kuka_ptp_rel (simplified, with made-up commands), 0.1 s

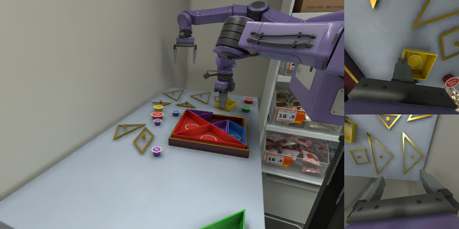R joints 121 38 45 59 92 101 -128, 620 -380 201, 0 0 -100, 96 27 0, 94. L joints 96 -22 69 67 -51 -79 -93, 373 -224 31, -2 -8 -100, -34 -93 9, 2. Torso joints 726. Base. Camera 293 675 355, 32 -86 -40, -93 -36 1

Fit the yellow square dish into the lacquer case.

R: PTP_REL {A1 0.02, A2 0.02, A3 0.00, A4 0.05, A5 -0.01, A6 -0.01, A7 0.03}
L: PTP_REL {A1 0.97, A2 0.43, A3 0.63, A4 0.68, A5 0.70, A6 -0.61, A7 0.34}
L: GRIP(0.1)
